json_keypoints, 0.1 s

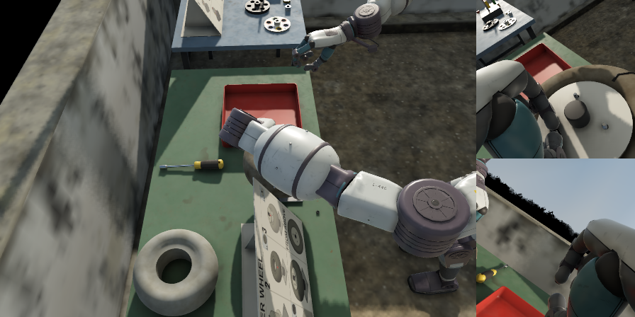R 694 -288 260, 54 15 -82, 80 21 57, 5, tips 24 40 133, 27 77 135, 9 54 93. L 807 4 171, -14 5 -99, 20 98 2, 0, tips 24 -44 134, 28 -69 136, 8 -54 83. Base. Camera 840 686 1043, 5 -60 -80, -100 -3 -4
{"right": {"points": [628.7, -306.6, 358.8, 683.9, -291.0, 252.7, 704.3, -285.7, 267.1], "thumb": [24.0, 39.7, 133.2], "index": [26.6, 77.1, 135.4], "middle": [8.8, 54.0, 93.0]}, "left": {"points": [823.7, -2.3, 289.6, 809.0, 13.6, 171.1, 804.9, -6.0, 170.7], "thumb": [24.1, -44.0, 133.5], "index": [28.0, -68.6, 135.6], "middle": [8.3, -54.5, 82.9]}, "base": [0.0, 0.0, 0.000]}

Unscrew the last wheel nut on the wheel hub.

{"right": {"points": [629.3, -307.0, 358.5, 684.5, -291.5, 252.3, 704.7, -286.2, 266.6], "middle": [8.8, 54.0, 93.1]}, "left": {"points": [823.8, 8.3, 288.7, 804.9, 15.4, 170.0, 808.8, -4.3, 169.9], "thumb": [25.3, -51.8, 129.6], "index": [29.0, -60.5, 131.6], "middle": [8.3, -54.9, 82.4]}}
